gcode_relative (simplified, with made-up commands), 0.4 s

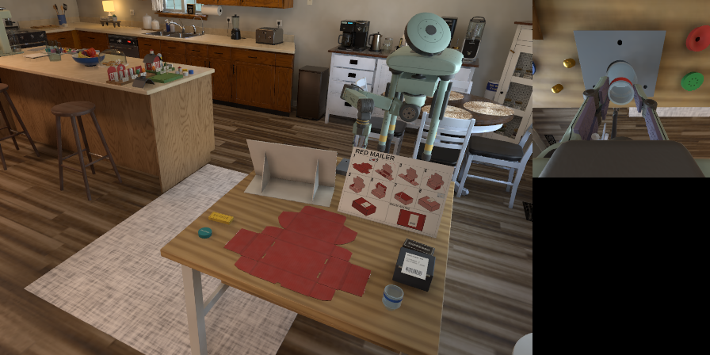R 595 -179 127, 0 0 -100, 2 -100 0, 38. Base. Camera 2434 225 927, -78 -41 -48, -47 88 2

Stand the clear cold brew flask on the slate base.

G91 G1 X-0.3 Y-0.3 Z-3.0 A0.0 B0.0 C0.0 S29.9
